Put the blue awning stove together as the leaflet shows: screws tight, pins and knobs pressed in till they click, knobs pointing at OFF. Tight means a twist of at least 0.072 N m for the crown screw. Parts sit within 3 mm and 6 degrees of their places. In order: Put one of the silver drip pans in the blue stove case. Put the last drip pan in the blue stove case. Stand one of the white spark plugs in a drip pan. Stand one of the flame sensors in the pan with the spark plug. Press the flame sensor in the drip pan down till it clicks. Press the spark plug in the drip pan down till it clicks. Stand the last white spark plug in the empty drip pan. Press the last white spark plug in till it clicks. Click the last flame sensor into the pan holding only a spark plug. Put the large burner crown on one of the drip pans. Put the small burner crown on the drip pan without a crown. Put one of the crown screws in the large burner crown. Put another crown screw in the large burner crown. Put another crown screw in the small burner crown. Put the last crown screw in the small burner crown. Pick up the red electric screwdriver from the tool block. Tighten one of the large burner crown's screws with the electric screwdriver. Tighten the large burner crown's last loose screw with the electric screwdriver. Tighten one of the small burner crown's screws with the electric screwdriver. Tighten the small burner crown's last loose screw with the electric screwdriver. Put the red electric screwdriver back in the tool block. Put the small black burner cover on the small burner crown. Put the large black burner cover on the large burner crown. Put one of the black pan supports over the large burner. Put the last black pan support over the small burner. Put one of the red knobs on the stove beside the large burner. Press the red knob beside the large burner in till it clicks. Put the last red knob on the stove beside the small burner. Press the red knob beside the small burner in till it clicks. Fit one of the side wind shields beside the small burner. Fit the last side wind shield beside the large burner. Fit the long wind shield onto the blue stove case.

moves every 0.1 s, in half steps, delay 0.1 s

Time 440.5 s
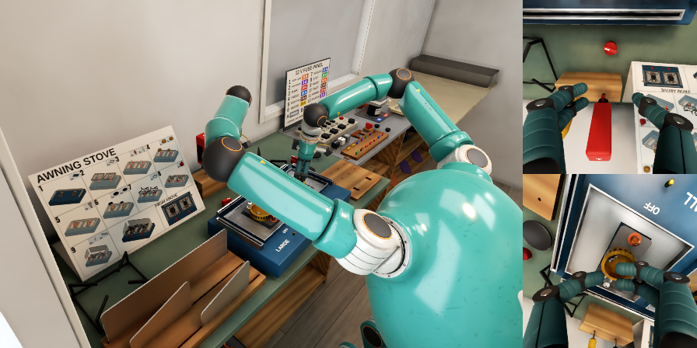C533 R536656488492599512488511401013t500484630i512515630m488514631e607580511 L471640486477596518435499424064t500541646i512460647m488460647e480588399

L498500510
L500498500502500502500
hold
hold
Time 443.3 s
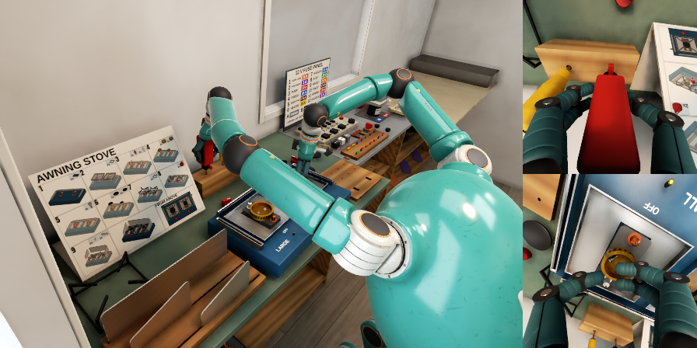C533 R536656488492599512488511401013t500484630i512515630m488514631e607580511 L455647503476595519438500422039t500528646i512472647m488471647e489598420

Lt500486495i500510497m500510497
Lt500472488i500520493m500521493
L500500500t500461480i500528489m500528489
Lt500463481
Li500529489m500529489
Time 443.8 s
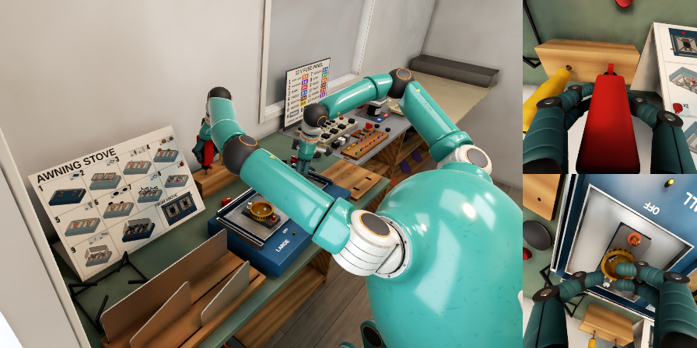C533 R536656488492599512488511401013t500484630i512515630m488514631e607580511 L455648503476595519438500422035t500526645i512473646m488473646e489598420

hold
Lt500464482
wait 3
L500496500
hold
hold
L500470498
L500444498
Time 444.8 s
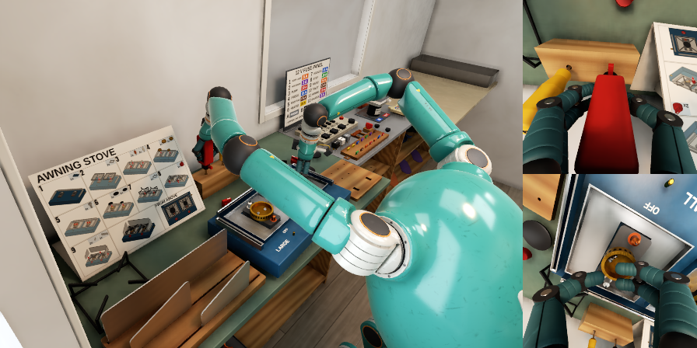C533 R536656488492599512488511401013t500484630i512515630m488514631e607580511 L455647503476595519438500422035t500526645i512473646m488473646e489598420

L502426500
L504420498
L510420492500502500500
L520430482500506500500
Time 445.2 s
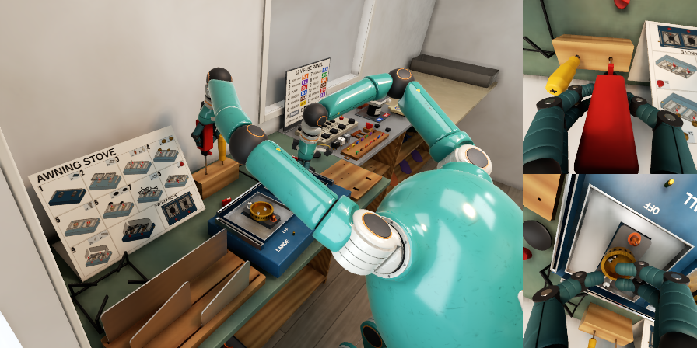C533 R536656488492599512488511401013t500484630i512515630m488514631e607580511 L456631503476595519437500422035t500526645i512473646m488473646e492592422

L536456466500512500500
L552480454500520500500e460470424
L560490444498524500500
L572492436498526500500
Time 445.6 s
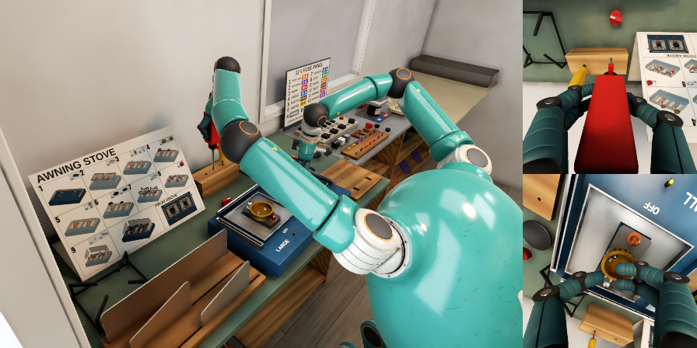C533 R536656488492599512488511401013t500484630i512515630m488514631e607580511 L466623493478595522427499431035t500526645i512473646m488473646e486584407

L580494432500528498500
L582492428500530498500
L582492428500530498500
L582492430500530498500
